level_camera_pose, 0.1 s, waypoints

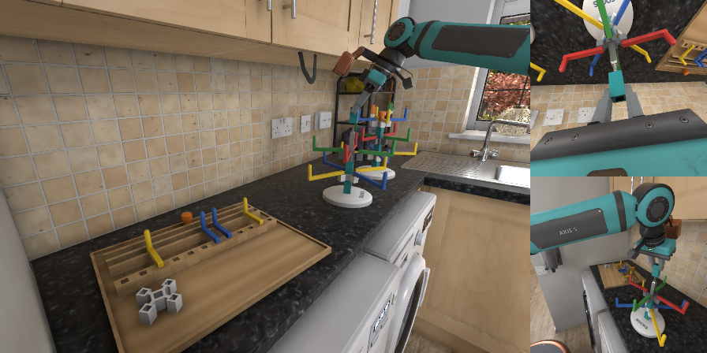R 290 53 833, -46 86 21, -42 0 -91, 23. Base. Camera 363, -1 31 95, 100 2 0
R572513458454586521458500409023 B500500500

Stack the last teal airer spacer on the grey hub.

R573525458454586521458500409000
